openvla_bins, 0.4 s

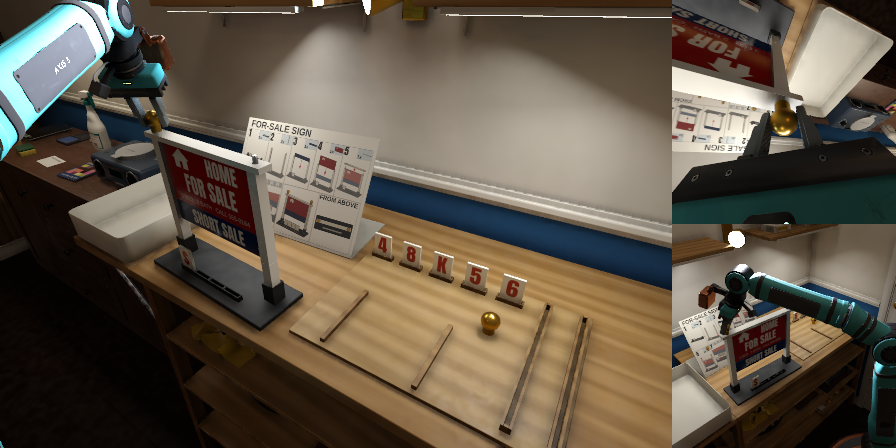R -392 -224 872, 5 60 80, -100 0 6, 34. Base. Camera 600, -4 -85 -52

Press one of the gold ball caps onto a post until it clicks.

127 127 127 128 128 128 57 128 128 128
